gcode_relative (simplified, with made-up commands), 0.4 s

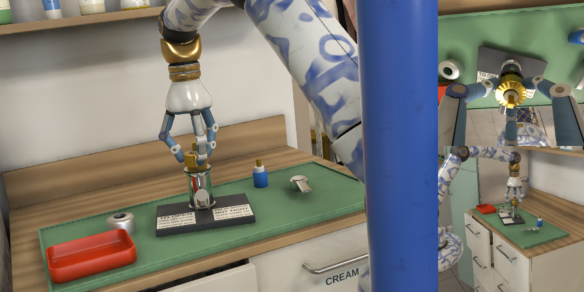R 594 7 1012, 0 0 -100, -65 -76 0, 41, tips 0 -28 145, 24 14 145, -25 15 145. Base. Camera -303 412 1278, 86 -44 -25, -48 -87 -12

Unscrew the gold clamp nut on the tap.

G91 G1 X-0.4 Y-0.2 Z0.1 A-0.3 B0.1 C48.0 S26.2
